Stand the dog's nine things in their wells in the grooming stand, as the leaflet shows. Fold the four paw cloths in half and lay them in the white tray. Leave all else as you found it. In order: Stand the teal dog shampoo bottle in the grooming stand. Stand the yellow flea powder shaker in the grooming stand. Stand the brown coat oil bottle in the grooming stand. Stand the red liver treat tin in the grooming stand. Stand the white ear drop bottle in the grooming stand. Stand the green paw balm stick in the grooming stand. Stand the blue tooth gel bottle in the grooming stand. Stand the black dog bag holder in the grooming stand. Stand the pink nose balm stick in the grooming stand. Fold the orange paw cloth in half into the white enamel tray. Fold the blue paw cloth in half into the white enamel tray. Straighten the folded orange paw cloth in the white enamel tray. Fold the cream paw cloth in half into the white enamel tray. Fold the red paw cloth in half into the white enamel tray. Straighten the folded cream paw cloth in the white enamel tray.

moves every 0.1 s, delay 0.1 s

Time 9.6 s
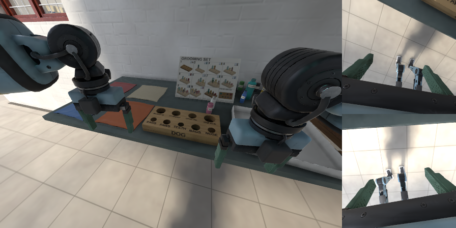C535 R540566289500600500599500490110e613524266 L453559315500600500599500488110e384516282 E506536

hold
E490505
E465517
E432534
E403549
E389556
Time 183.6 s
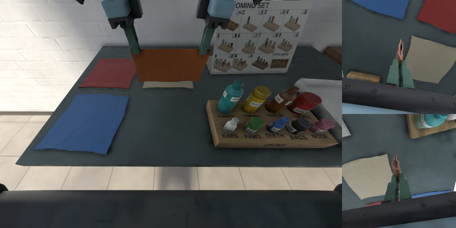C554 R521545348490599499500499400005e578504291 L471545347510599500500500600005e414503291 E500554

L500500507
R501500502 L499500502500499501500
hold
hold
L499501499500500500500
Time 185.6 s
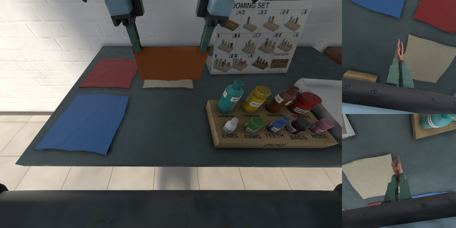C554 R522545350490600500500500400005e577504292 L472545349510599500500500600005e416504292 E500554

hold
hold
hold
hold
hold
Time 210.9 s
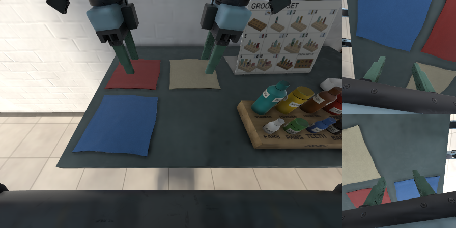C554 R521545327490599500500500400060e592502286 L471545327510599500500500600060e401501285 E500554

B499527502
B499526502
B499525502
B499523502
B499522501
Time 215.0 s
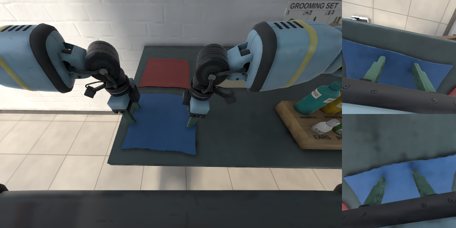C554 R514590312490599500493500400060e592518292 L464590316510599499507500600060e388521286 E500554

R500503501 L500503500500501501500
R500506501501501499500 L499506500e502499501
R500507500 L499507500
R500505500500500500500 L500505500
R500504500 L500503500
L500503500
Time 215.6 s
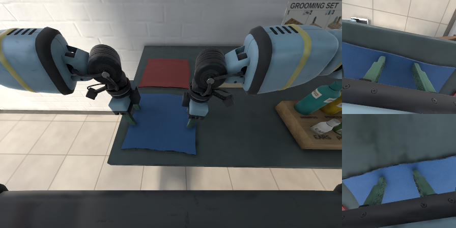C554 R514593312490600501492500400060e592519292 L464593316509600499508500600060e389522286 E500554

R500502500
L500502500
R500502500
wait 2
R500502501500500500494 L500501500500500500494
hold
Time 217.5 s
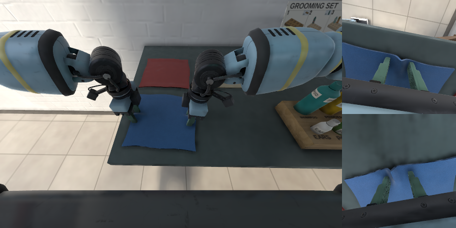C554 R514593312490600501492500400035e592520292 L464593316509600499508500600034e389522286 E500554

R500502500500500500495 L500501501500500500496
hold
hold
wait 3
R501502501500500500494 L500501500500500500494
hold
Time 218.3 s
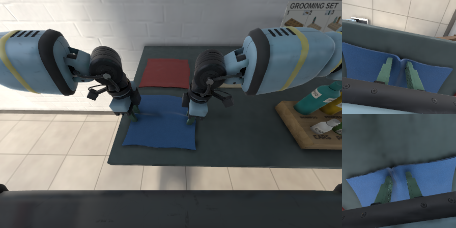C554 R514593312490600501492500400025e592520292 L464593316509600499508500600024e389522286 E500554

R500502500500500500494 L500501501500500500494
R500502500
R500502500500500500495 L500501500500500500497
hold
hold
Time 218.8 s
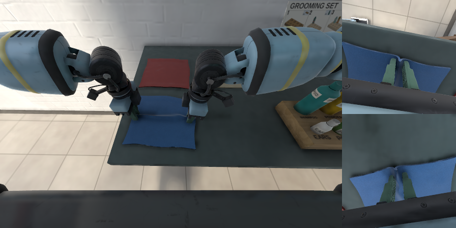C554 R514593312490599501492500400016e592519292 L464593316509600499508500600016e389522286 E500554

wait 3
R500502500500500500494 L500501500500500500494
hold
R500502499500500500496
L500501500500500500497
R501502499499500499497
L499501500500500500497
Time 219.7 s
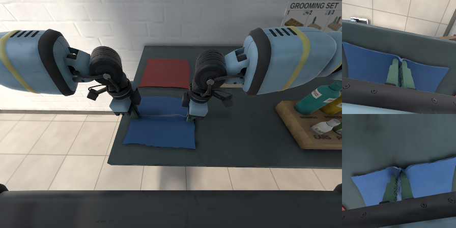C554 R514593312490599502492501400007e592519292 L464593316509600499508500600006e389522286 E500554

hold
L500501500
R501503499500499500497
hold
L500501500500500500504
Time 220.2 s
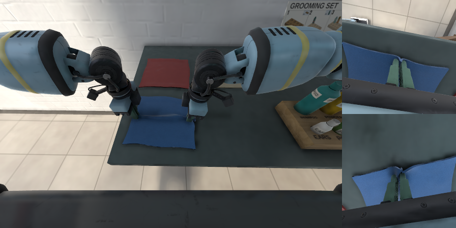C554 R514593312490599501493501400006e592519292 L464593316510600499508500600004e389522286 E500554

hold
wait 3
R501497499 L500495500
R501490499 L500488500
R501481499499500500504 L500480500
R501474499 L500474501
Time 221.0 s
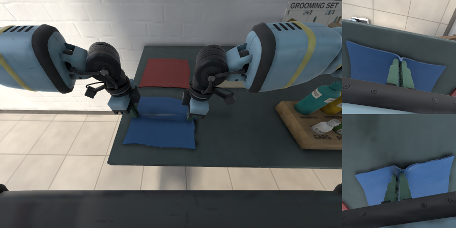C554 R514588312490600501493500400005e592517291 L464588316510600499508500600005e388520285 E500554

R500471499e500483495 L500472501500500499500
R500471500 L500472500
R500470500 L500472501
R501471500 L500473501e502485496
R500471502 L500472502
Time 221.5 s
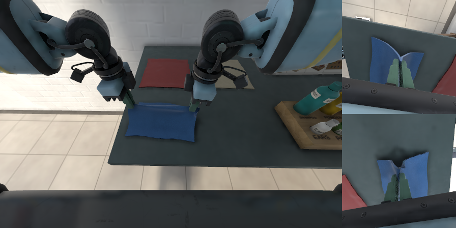C554 R514572312490599501493500400005e593510289 L464573316510599499508500600005e388514283 E500554

R500472503 L500472502
R500472504 L500472503
R501473507 L500473504
R501475512 L500475509
R501478517 L500477514
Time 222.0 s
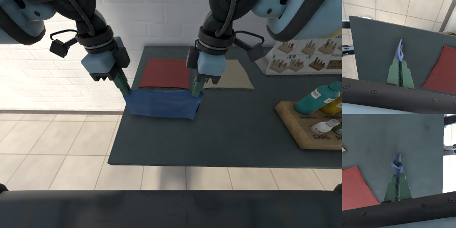C554 R514557316490600500493500400005e592505287 L464558319510599499508500600005e390508282 E500554

R501481521e492493500 L501480518
R502484523e490494501 L501483521
R504487525e490497503 L501486523
R505490527 L503487525
R506492527 L504490526501499500500
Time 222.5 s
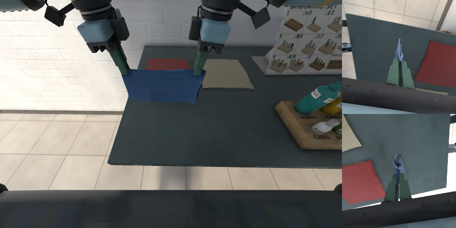C554 R516549329490599500493500400005e587503288 L465549330511599499508500600005e397505285 E500554

R507494527500499499500 L505492526501498501500
R508495527500497499500 L507493525500497501500
R510496527500497500500 L508495525500497500500e524496508
R510497525500498500500 L508497524501497500500e523498508
R509498521500498499500 L507497521501497501500e521500507
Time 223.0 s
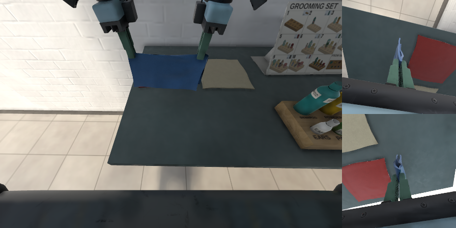C554 R520546343490599499497499400005e581505291 L469545344511599499503500600005e409504290 E500554

R507499516501498499500 L506499516500497501500
R505500512501498500500 L504500512
R503501506 L502501506501499500500
R501500502
L499500500
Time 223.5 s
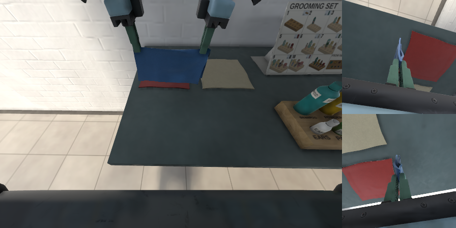C554 R522546349490599500499500400005e578506292 L471545349510599500501500600005e415505292 E500554

hold
hold
hold
hold
hold
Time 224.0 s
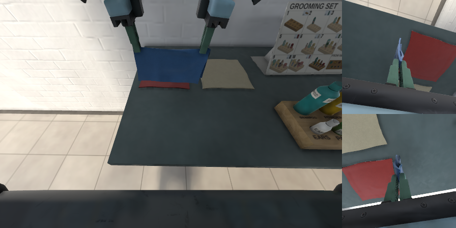C554 R522546349490599500499500400005e578506292 L471545349510599500501500600005e415505292 E500554

hold
hold
hold
hold
B500499500
B500497500
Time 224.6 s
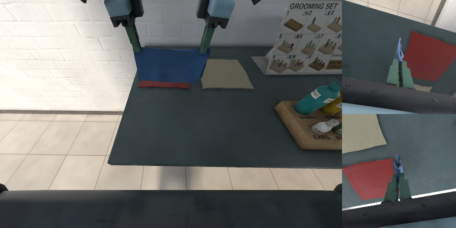C554 R522546349490599500499500400005e578506292 L471545349510599500501500600005e415505292 E500554

B500495500
L500500500 B500494499
B500493499
B500491499
B501489499
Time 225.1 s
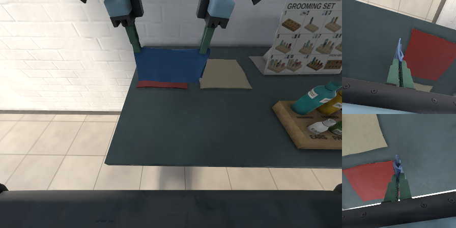C554 R522546349490599500499500400005e579506292 L471545349510599500501500600005e416505292 E500554

B501488499
B500487499
B500486499
B500484499
B501482499
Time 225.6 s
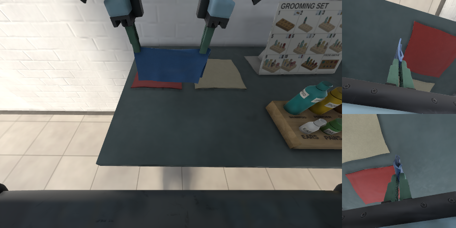C554 R522546349490599500499500400005e579506292 L471545349510599500501500600005e416505292 E500554

B501481498
B501480498
B500479498
B500478498
B501476498
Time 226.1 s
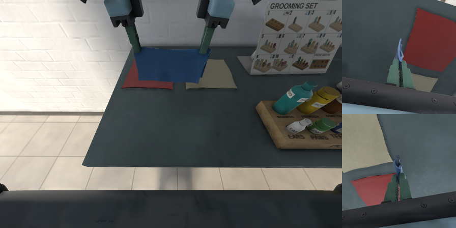C554 R522546349490599500499500400005e580506292 L471545349510599500501500600005e416505292 E500554

B501475498
B501474498
B501472498
B501471498
B500471497
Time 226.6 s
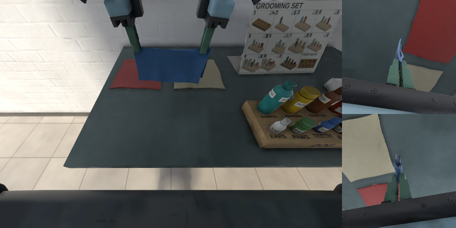C554 R522546349490599500499500400005e580506292 L471545349510599500501500600005e417505292 E500554

B500470497
B501468497
B501467498
B501467497
B501466497
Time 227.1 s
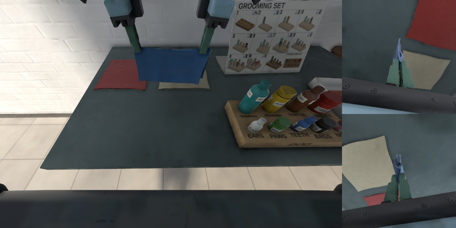C554 R522546349490599500499500400005e580506292 L471545349510599500501500600005e417505292 E500554

B501465497
B501464497
B501463497
B501463497
B501463497
